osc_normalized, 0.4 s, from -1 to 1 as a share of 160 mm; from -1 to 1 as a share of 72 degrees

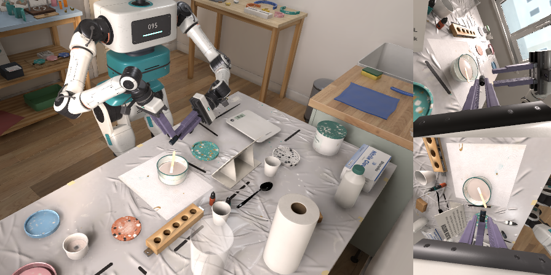R 504 -206 165, 23 42 -88, -97 5 -23, 30. L 511 -159 136, 5 -91 -42, -22 -42 88, 15. Base. Camera 1276 -854 903, -54 60 -60, 70 71 8

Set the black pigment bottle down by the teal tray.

[-0.003, -0.003, 0.009, 0.000, 0.000, 0.000, 0.53, 0.000, 0.008, 0.000, 0.001, 0.003, 0.000, 0.85, 0.000, 0.000, 0.000]
